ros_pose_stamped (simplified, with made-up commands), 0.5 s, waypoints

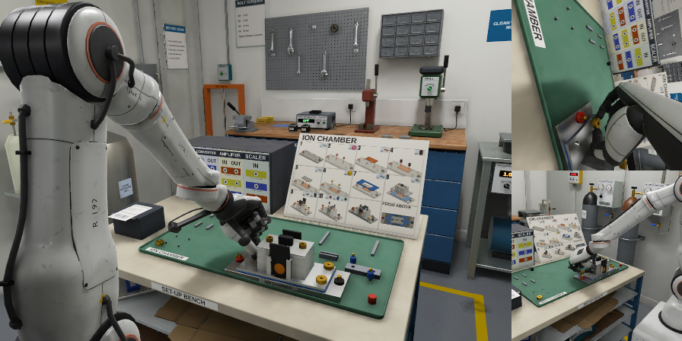R 603 1 30, 16 -52 -84, 93 36 -5, 9, tips 18 44 155, 25 87 154, 9 64 89, -14 61 79, -32 59 72. Base. Camera -169 -343 491, 88 40 -27, 40 -91 -3
pose: {position: {x: 0.6034, y: 0.0007, z: 0.0296}, orientation: {x: 0.537, y: 0.794, z: -0.180, w: 0.220}}
gripper: {position: 0.0095}
thumb: {thumb_x: 0.0181, thumb_y: 0.0443, thumb_z: 0.1546}
index: {index_x: 0.0254, index_y: 0.0866, index_z: 0.1536}
middle: {middle_x: 0.0093, middle_y: 0.0636, middle_z: 0.0889}
ring: {ring_x: -0.0141, ring_y: 0.0606, ring_z: 0.0793}
little: {little_x: -0.0317, little_y: 0.0593, little_z: 0.0719}
base: {forward: 0.0000, left: 0.0000, turn_left: 0.000}

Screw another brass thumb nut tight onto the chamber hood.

pose: {position: {x: 0.6035, y: 0.0022, z: 0.0270}, orientation: {x: 0.543, y: 0.790, z: -0.182, w: 0.219}}
gripper: {position: 0.0000}
thumb: {thumb_x: 0.0249, thumb_y: 0.0514, thumb_z: 0.1518}
index: {index_x: 0.0255, index_y: 0.0850, index_z: 0.1543}
middle: {middle_x: 0.0091, middle_y: 0.0623, middle_z: 0.1036}
ring: {ring_x: -0.0139, ring_y: 0.0569, ring_z: 0.0925}
little: {little_x: -0.0301, little_y: 0.0556, little_z: 0.0837}
